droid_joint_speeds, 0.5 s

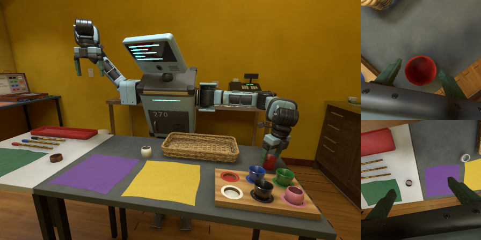R joints 28 137 33 97 142 -104 29, 374 -339 406, 0 0 -100, 0 100 0, 110. L joints 127 77 -99 86 -80 96 -138, 448 529 50, -17 -11 -98, -55 83 0, 80. Torso joints 352. Base. Camera 1232 221 435, -95 -12 -27, -13 99 1

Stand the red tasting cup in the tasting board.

[0.00, 0.00, 0.00, 0.00, 0.00, 0.00, 0.00, 0.00, 0.00, 0.00, 0.00, 0.00, 0.00, 0.00, 0.00, 0.52, 0.000, 0.000, 0.000, 0.000]
